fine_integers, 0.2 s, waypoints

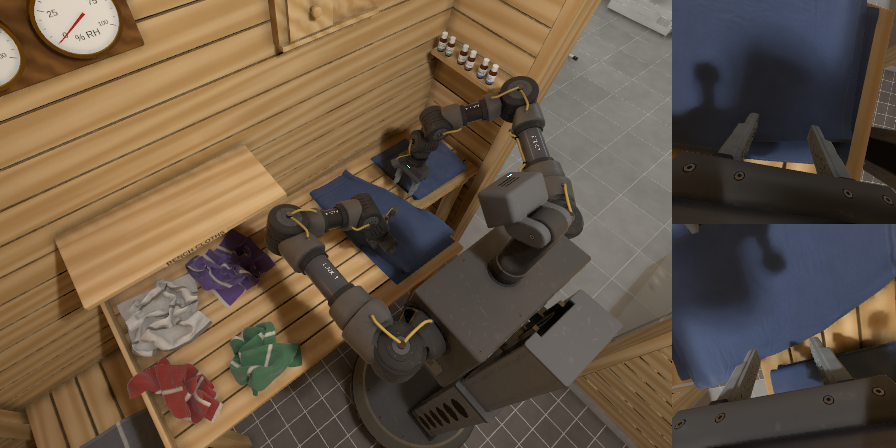R 514 -236 110, 0 19 -98, 100 1 1, 63. L 393 -51 65, 0 -39 -92, -100 -1 0, 62. Base. Camera 3 487 1189, 41 -34 -85, -61 -80 2
51413,-23644,10995,-21140,-21354,-2079,6316,39317,-5069,6510,20085,-19913,4084,6222,0,0,0

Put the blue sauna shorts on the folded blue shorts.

50269,-22821,9587,-21451,-21671,-1469,6316,43454,-3010,6485,19969,-19796,4259,6222,-1,0,1
